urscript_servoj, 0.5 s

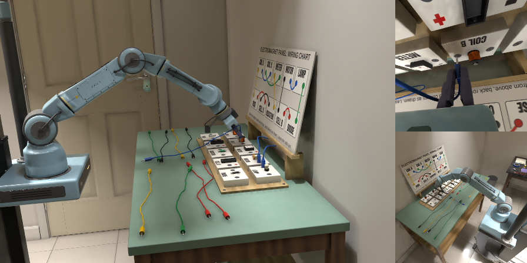R joints -13 54 -13 71 11 25 -12, 801 71 881, 56 1 -83, 0 100 1, 11. Torso joints 473. Base. Camera 468 -1476 1304, 11 96 -25, 99 -12 -6
servoj([-0.2259, 0.9471, -0.2274, 1.2454, 0.1961, 0.4395, -0.2168])
rq_move(218)
set_torso([0.473])
set_base([0.000, 0.000, 0.0000])

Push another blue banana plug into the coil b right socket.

servoj([-0.2222, 0.9777, -0.2329, 1.1893, 0.1870, 0.4703, -0.2175])
rq_move(255)
